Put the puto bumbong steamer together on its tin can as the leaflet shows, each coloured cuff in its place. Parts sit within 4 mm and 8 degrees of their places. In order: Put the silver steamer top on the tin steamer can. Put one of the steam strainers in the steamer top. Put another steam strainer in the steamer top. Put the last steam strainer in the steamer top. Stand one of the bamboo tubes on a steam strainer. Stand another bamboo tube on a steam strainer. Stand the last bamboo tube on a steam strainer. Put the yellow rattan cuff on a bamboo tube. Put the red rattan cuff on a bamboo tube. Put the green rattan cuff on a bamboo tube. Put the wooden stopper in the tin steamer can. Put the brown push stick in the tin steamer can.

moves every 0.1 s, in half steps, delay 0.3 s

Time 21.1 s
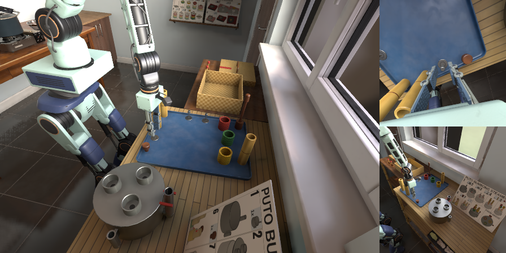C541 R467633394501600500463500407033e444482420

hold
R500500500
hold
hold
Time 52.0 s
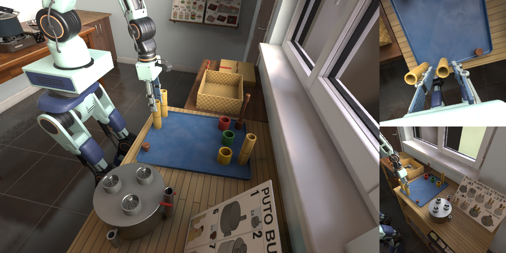C541 R468614413510599498478500402054e424467434

R500500500500500500460
R500500500500500500460
R500500500500500500460
R500500500500500500465
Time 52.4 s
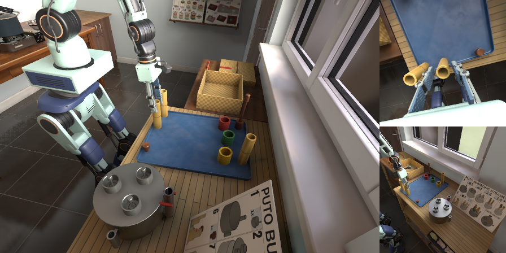C541 R468614413510599498478500402053e424467433

hold
R500496500
R500474500
R500452500
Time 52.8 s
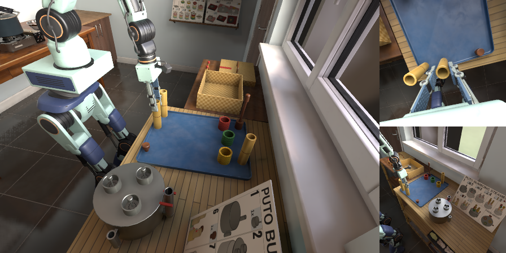C541 R468614413511599498478500402035e424467433

R500440500
R500444500
R501464498
hold
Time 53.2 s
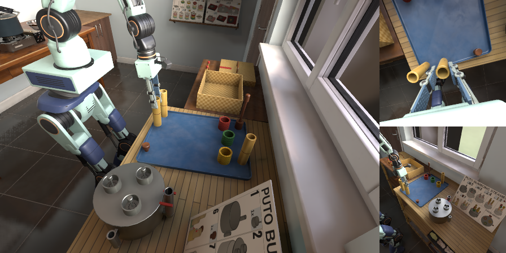C541 R468609413511599498478501402035e419465435

hold
hold
R498480483500502500500
R498458460500506500500
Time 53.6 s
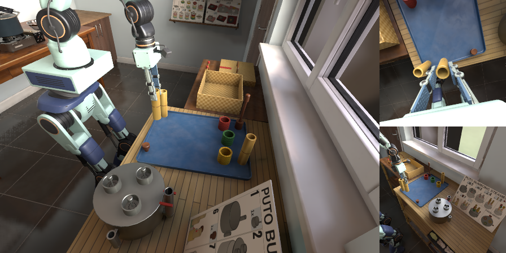C541 R468601413511599498478500402035e412462436

R499448432500510500500
R501450410500516500500
R501456400500520500500
R499458399500524500500
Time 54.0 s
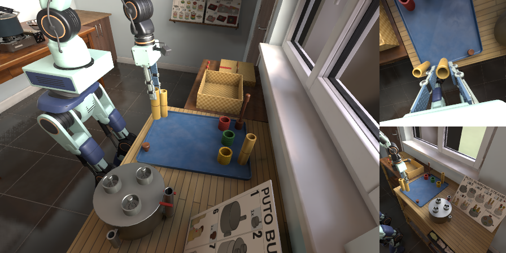C541 R468597409511599498477501403035e409461435

R500460394499528502500
R501462393497528500500
R500466394498530499500
R500466394498532499500e537514481
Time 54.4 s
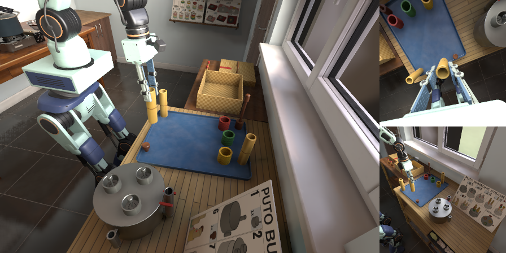C541 R468587389510599497463502407035e407461431

R501466393498534499500
R503468397497532500500
R501468393497532500500
R501470393498532499500
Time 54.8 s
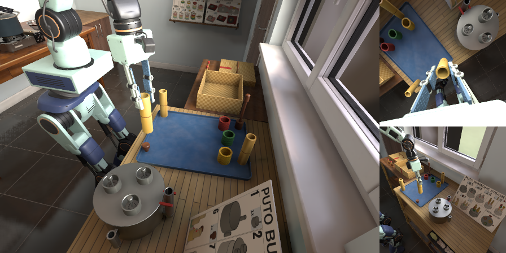C541 R468579366510599495443501418035e414463427

R501472393498532499500
R500476392498530499500
R501480393498526499500
R500484394498524499500
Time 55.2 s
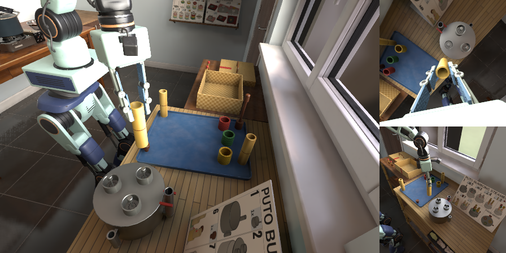C541 R468572343508599493424501435035e423469418

R499494396498522499500
R500508407498516499500
R502526438497510498500
R500540470
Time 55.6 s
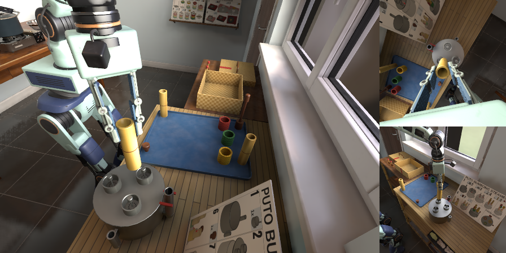C541 R468567319506599491412501452035e431478404

R502540491
R498534499
R500522500
R502510501
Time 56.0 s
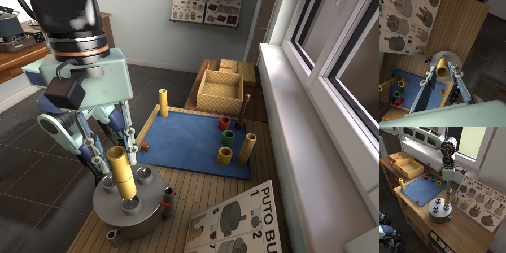C541 R468572305506599490409501460035e435487393

hold
R499500502
hold
hold
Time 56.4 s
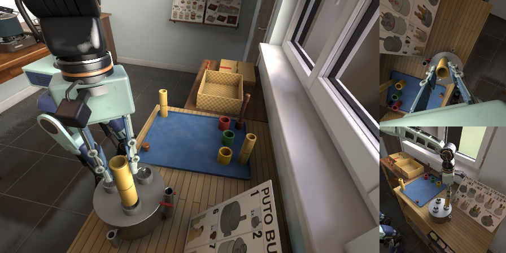C541 R468577305506599489409501459035e435488393

hold
R500508497502502501500
R500516497
R500520500e510510500
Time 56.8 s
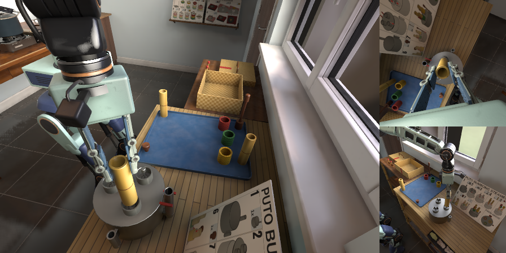C541 R468577305506599489409501459035e435488393

R499518502
R500522500
R501524498
R500526500
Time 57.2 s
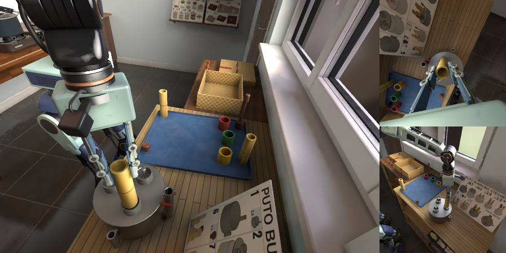C541 R468580305505599490408501460035e437490392

R500522500
R500514500
hold
hold
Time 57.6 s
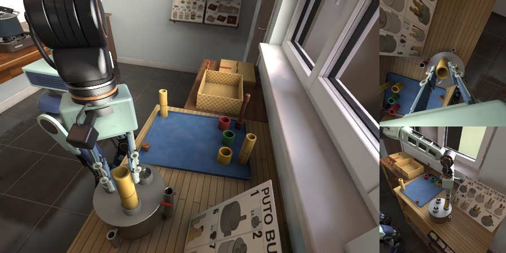C541 R468585304505599490408501460035e438492392

R499502502500500500513
hold
hold
hold
